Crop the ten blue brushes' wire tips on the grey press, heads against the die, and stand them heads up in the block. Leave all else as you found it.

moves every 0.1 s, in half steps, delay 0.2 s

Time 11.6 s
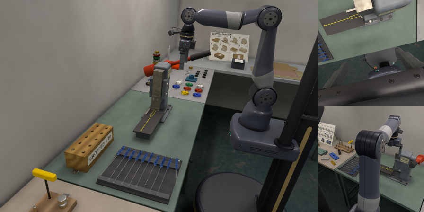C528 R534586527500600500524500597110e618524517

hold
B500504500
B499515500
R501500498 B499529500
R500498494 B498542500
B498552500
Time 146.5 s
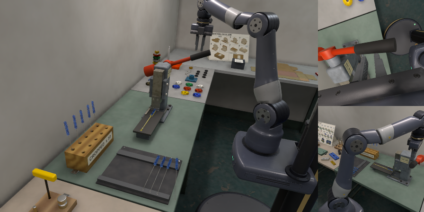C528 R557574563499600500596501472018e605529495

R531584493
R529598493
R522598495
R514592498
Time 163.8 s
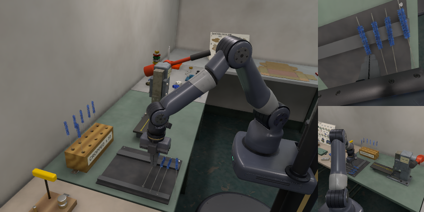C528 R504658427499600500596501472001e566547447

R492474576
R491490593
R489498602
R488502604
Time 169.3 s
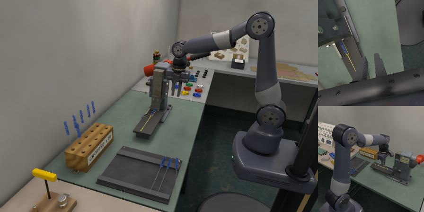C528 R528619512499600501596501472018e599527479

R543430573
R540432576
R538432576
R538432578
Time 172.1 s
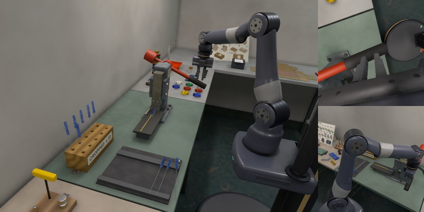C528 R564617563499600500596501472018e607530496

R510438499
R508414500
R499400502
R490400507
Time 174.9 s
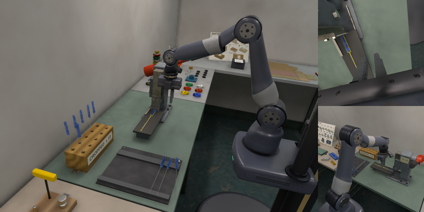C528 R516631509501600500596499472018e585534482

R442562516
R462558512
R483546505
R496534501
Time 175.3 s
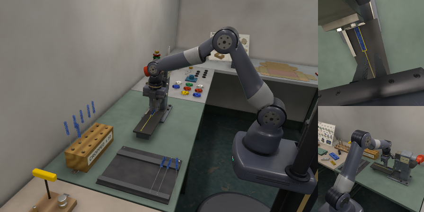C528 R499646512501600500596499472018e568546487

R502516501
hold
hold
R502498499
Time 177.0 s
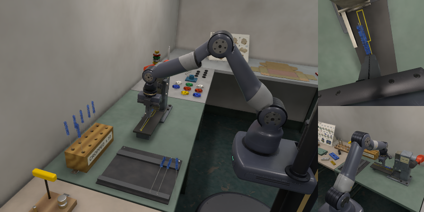C528 R494651506499600505597503475001e564549484

R468450456528482510500
R467450454528480510500
R467452454529480512500
R466456452529480512500
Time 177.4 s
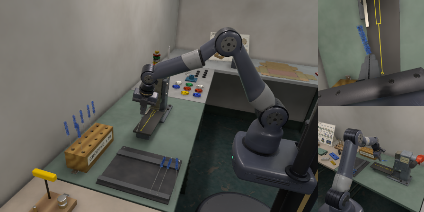C528 R486640495487595527599515492001e567544474

R466462452528482510500
R464468450528482510500
R463474448528480510500
R463476447529480512500
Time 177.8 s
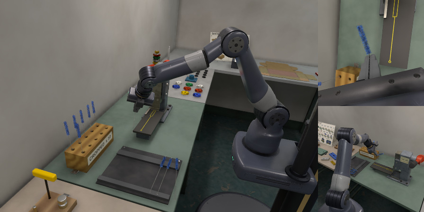C528 R478631485474586544597523511001e569542464

R462478445529482512500
R462480443528482510500
R462480445528480510500
R462478445529480512500
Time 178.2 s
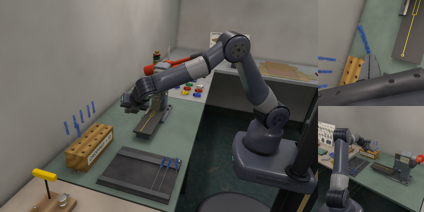C528 R469626472460572557591527530001e567544455

R462478443529480512500
R462478443528482510500
R464480444528482510500
R464478442529480512500
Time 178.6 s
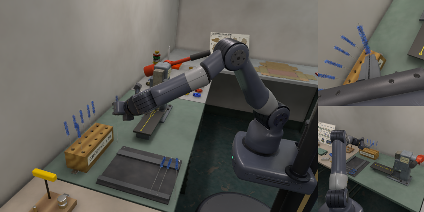C528 R461621459446555564583525549001e564549447

R464476442529480512500
R463478440529480512500
R461478441529480512500
R461480449528480510500
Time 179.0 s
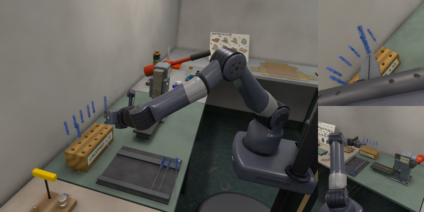C528 R453617447434538565574520564001e560555439

R463484461528482510500
R463490480528482510500
R464498498526482511500
R471500509519486509500
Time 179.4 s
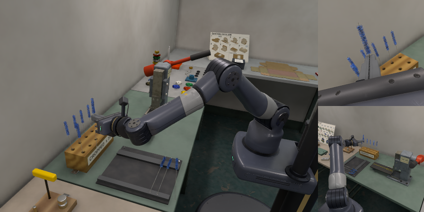C528 R444613436423518561563510577001e557563433

R481502508514490506500
R494500506
hold
hold
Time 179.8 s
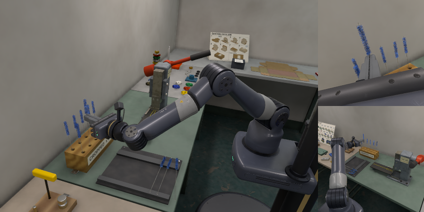C528 R437613436416503554554501584001e553568434

R502496501500498500500
hold
hold
R502498501
hold
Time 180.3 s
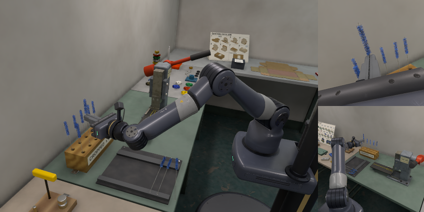C528 R437613436415503553553500585001e553568434

R503498503
hold
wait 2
R502508501
R502520501
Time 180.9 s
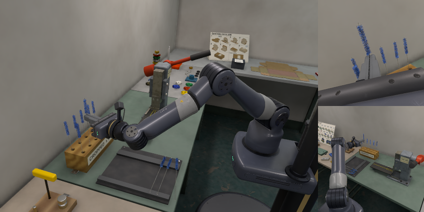C528 R437613436415503553553500585001e553568435

R502534501
R502546501
R502556501
R502560501
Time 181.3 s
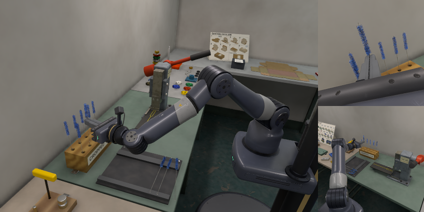C528 R437618436415503553553500585001e552570434

R502552501
R502538501
R502520501
hold
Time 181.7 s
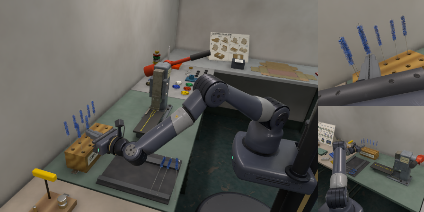C528 R437632436415503553553500585001e548578433

hold
hold
R504498501500502500517
R508498500498502501500
R517496493496502499500
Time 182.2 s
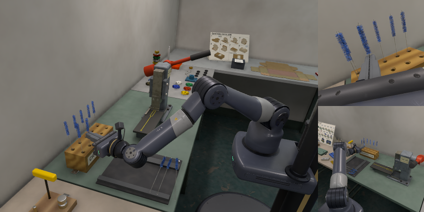C528 R437633436415503553553500585001e547580432

R528494487491506497500
R540498488481512493500
R549502489474518491500
R555508494472520490500
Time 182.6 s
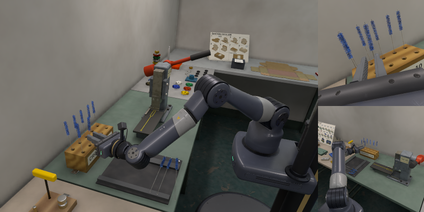C528 R441633434418507556556504582018e549578431

R552512499470520490500
R550512499470520490500
R550512499471520488500
R552512499471520488500
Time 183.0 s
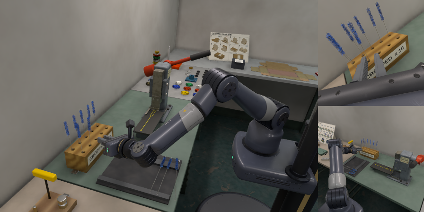C528 R453636433427526564568516571018e554571428

R551512497470520490500
R551512495470518490500
R549512497471518488500
R549512497471520488500
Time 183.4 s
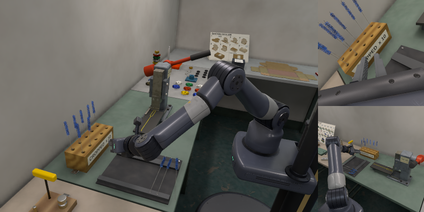C528 R464639432440547565579524556018e558564428

R551512497472520490500
R551510495470520490500
R551512495469520488500
R551512495471520488500
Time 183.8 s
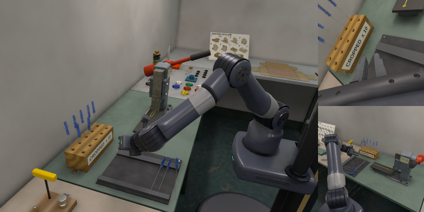C528 R474642431454565560588527538018e562558430

R552510492471520488500
R550510493470520490500
R550510493472518490500
R550510493471518488500
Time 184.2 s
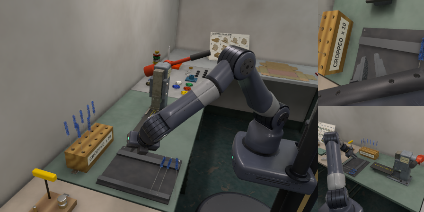C528 R485645429469581550595526518018e566552434

R550510493471520488500
R550510493470520490500
R550508491470520490500
R550508491471518488500
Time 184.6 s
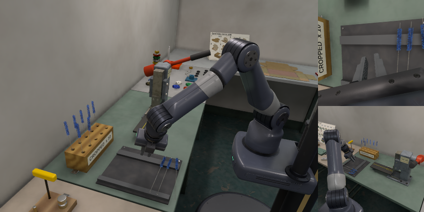C528 R496648428482592534598519499018e569547438

R548510492471518488500
R541518492472520490500
R535526491472518490500
R522526495477514492500
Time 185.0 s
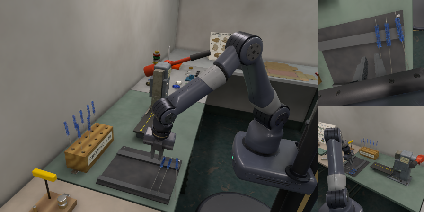C528 R507650426494599514598509481018e572543443

R510520499486508496500
R504512501493504498500
hold
hold
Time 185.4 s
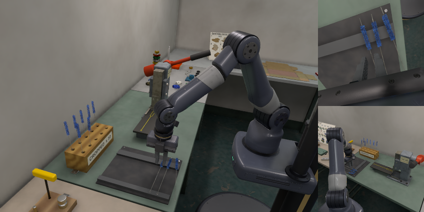C528 R510656424500600500596500472018e571543446

R502514501
R502528501
R502532501
R501526502500500500500
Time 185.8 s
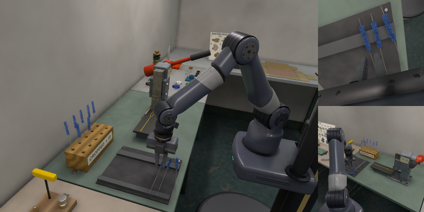C528 R511658424500600500596500472018e570543446

R502514501
R500502500
hold
hold
